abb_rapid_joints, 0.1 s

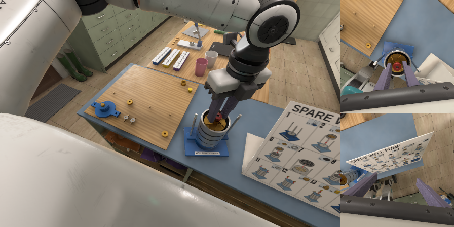R joints 147 70 -115 100 -65 116 -119, 361 -399 1201, 0 0 -100, -48 -88 0, 128. L joints 109 9 -102 93 109 -81 121, 410 -18 1018, 0 1 -100, 65 -76 -1, 35. Torso joints 399. Base. Head 23 54. Camera 137 28 1358, 54 23 -81, 39 -92 0
T_ROB_R: MoveAbsJ [147.2,69.7,-114.7,100.3,-65.4,115.5,-119.5], vmax, fine, tool0;
T_ROB_R: g_MoveTo 128.0;
T_ROB_L: MoveAbsJ [109.4,8.9,-102.5,93.3,108.7,-80.5,120.9], vmax, fine, tool0;
T_ROB_L: g_MoveTo 35.3;
Set_torso [398.9];
Set_base [0.0,0.0,0.0];
Set_head [22.8,54.4];

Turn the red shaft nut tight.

T_ROB_R: MoveAbsJ [147.2,69.6,-114.7,100.2,-65.4,115.6,-119.5], vmax, fine, tool0;
T_ROB_L: MoveAbsJ [111.3,8.9,-104.5,93.7,110.6,-78.3,146.7], vmax, fine, tool0;
Set_base [0.0,-0.1,0.0];
Set_head [22.7,54.3];
